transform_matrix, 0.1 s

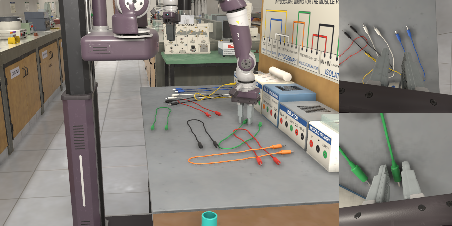R 466 -114 793, 6 9 -99, -83 56 0, 24. L 240 470 1047, -1 -19 -98, 42 89 -17, 24. Base. Camera 72 -1463 1217, 8 96 -28, 100 -8 -1
right matrix: -0.559 -0.827 0.058 0.466 -0.822 0.562 0.089 -0.114 -0.106 0.002 -0.994 0.793; gripper: 0.024
left matrix: -0.907 0.421 -0.013 0.240 0.416 0.890 -0.187 0.470 -0.067 -0.174 -0.982 1.047; gripper: 0.024
base: 0.000 0.000 0.000

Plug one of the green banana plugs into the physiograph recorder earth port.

right matrix: -0.552 -0.832 0.055 0.466 -0.827 0.555 0.089 -0.113 -0.105 0.004 -0.995 0.790; gripper: 0.000
left matrix: -0.907 0.421 -0.014 0.241 0.416 0.890 -0.187 0.470 -0.066 -0.175 -0.982 1.047
